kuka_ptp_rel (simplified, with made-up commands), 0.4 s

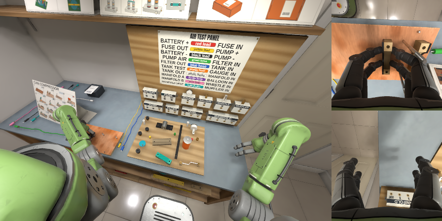R joints 25 -18 71 72 106 164 -14, 447 -368 149, 11 -5 -99, -8 99 -6, 126, tips 18 -74 147, 18 74 147, -18 74 147, -18 -74 147. L joints 56 16 38 48 46 -128 -100, 372 622 38, 0 1 -100, 1 100 1, 15, tips 18 15 146, 18 -16 146, -18 -16 146, -18 14 146. Torso joints 762. Base. Camera 110 19 747, 65 15 -74, 23 -97 0

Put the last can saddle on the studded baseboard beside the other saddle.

L: PTP_REL {A1 0.00, A2 -0.11, A3 0.04, A4 0.07, A5 -0.01, A6 0.01, A7 -0.01}
L: GRIP(20.9)
L: SET_thumb({thumb_x 0.0, thumb_y 12.1, thumb_z 3.8})
L: SET_index({index_x 0.0, index_y -16.1, index_z 4.8})
L: SET_middle({middle_x 0.0, middle_y -16.0, middle_z 4.7})
L: SET_ring({ring_x 0.0, ring_y 15.6, ring_z 4.7})
